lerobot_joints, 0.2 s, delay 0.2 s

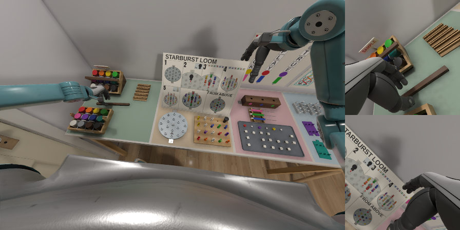R joints 60 37 -31 119 43 -110 44, 495 -222 331, 0 0 -100, 100 0 0, 96, tips 15 -12 123, 21 106 124, 4 106 125. L joints 84 73 -117 101 33 -35 77, 467 427 71, 0 0 -100, -98 -19 0, 29, tips 15 -26 124, 21 -69 125, 4 -70 125. Torso joints 365. Base. Camera 115 7 604, 49 6 -87, 11 -99 0
{"right_j1.pos": 59.9, "right_j2.pos": 36.7, "right_j3.pos": -31.1, "right_j4.pos": 118.7, "right_j5.pos": 43.4, "right_j6.pos": -109.9, "right_j7.pos": 43.8, "right_grip.pos": 100, "right_thumb_x.pos": 15.1, "right_thumb_y.pos": -12.0, "right_thumb_z.pos": 123.1, "right_index_x.pos": 21.2, "right_index_y.pos": 105.6, "right_index_z.pos": 124.3, "right_middle_x.pos": 4.1, "right_middle_y.pos": 106.3, "right_middle_z.pos": 125.3, "left_j1.pos": 84.3, "left_j2.pos": 73.0, "left_j3.pos": -116.6, "left_j4.pos": 101.3, "left_j5.pos": 32.8, "left_j6.pos": -35.2, "left_j7.pos": 76.8, "left_grip.pos": 30, "left_thumb_x.pos": 15.3, "left_thumb_y.pos": -25.6, "left_thumb_z.pos": 124.5, "left_index_x.pos": 20.9, "left_index_y.pos": -68.6, "left_index_z.pos": 125.4, "left_middle_x.pos": 3.9, "left_middle_y.pos": -70.0, "left_middle_z.pos": 125.3, "t1.pos": 364.9, "forward.pos": 0.0, "left.pos": 0.0, "turn_left.pos": 0.0}

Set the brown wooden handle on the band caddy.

{"right_j1.pos": 59.9, "right_j2.pos": 36.7, "right_j3.pos": -31.1, "right_j4.pos": 118.8, "right_j5.pos": 43.5, "right_j6.pos": -110.0, "right_j7.pos": 43.8, "right_grip.pos": 100, "right_thumb_x.pos": 15.0, "right_thumb_y.pos": -12.0, "right_thumb_z.pos": 123.1, "right_index_x.pos": 21.2, "right_index_y.pos": 105.6, "right_index_z.pos": 124.3, "right_middle_x.pos": 4.0, "right_middle_y.pos": 106.3, "right_middle_z.pos": 125.3, "left_j1.pos": 81.5, "left_j2.pos": 67.0, "left_j3.pos": -117.4, "left_j4.pos": 91.1, "left_j5.pos": 34.6, "left_j6.pos": -26.1, "left_j7.pos": 72.3, "left_grip.pos": 29, "left_thumb_x.pos": 15.4, "left_thumb_y.pos": -24.9, "left_thumb_z.pos": 124.1, "left_index_x.pos": 20.9, "left_index_y.pos": -68.0, "left_index_z.pos": 125.3, "left_middle_x.pos": 3.9, "left_middle_y.pos": -68.9, "left_middle_z.pos": 124.9, "t1.pos": 364.9, "forward.pos": -0.1, "left.pos": 0.1, "turn_left.pos": 0.0}
